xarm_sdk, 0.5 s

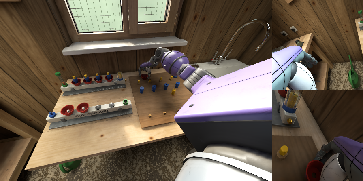R 550 -534 31, -1 0 -100, 98 20 -1, 51, tips 15 13 125, 24 78 125, 7 80 125, -10 40 66. L 400 361 341, 0 0 -100, -100 0 0, 96, tips 15 12 123, 21 -106 124, 4 -106 125, -13 -107 122. Base. Head -44 44. Camera 146 -57 475, 52 -50 -70, -69 -72 0
right.set_servo_cartesian([549.5, -534.4, 30.7, -179.7, -0.1, 101.8])
right.set_gripper_position(448)
right.move_thumb(15.4, 13.4, 124.8)
right.move_index(24.1, 78.4, 125.4)
right.move_middle(6.5, 79.6, 125.5)
right.move_ring(-10.1, 40.4, 65.9)
left.set_servo_cartesian([399.6, 360.7, 340.6, 179.9, -0.1, -90.0])
left.set_gripper_position(850)
left.move_thumb(15.1, 12.0, 123.1)
left.move_index(21.1, -105.7, 124.2)
left.move_middle(4.0, -106.2, 125.3)
left.move_ring(-12.5, -106.9, 121.5)
base.move(0.0, 0.0, 0.0)
head.move(-43.8, 44.0)

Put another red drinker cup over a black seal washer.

right.set_servo_cartesian([549.4, -534.4, 30.9, -179.7, 0.0, 101.8])
right.set_gripper_position(279)
right.move_thumb(15.4, 26.0, 123.3)
right.move_index(23.4, 69.4, 124.4)
right.move_middle(6.5, 70.8, 124.1)
right.move_ring(-10.0, 40.4, 61.2)
left.set_servo_cartesian([399.6, 360.7, 340.4, 179.9, -0.1, -90.0])
base.move(0.1, 0.1, 0.0)
